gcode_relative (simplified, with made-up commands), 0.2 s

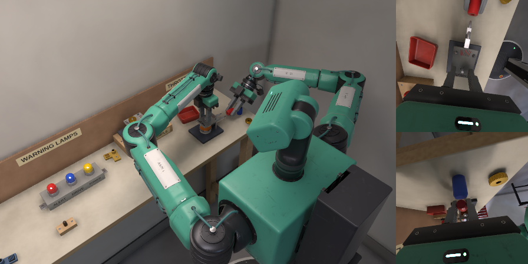R 559 -317 38, 2 73 -68, -100 3 0, 23. L 565 -171 91, 0 -1 -100, -100 3 0, 30. Base. Camera -247 549 1041, 55 -46 -69, -66 -75 -2

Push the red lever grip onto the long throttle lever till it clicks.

T1 G91 G1 X0.2 Y-0.6 Z-0.2 A0.0 B0.0 C0.0 S0.0
T2 G91 G1 X-0.4 Y0.2 Z-10.2
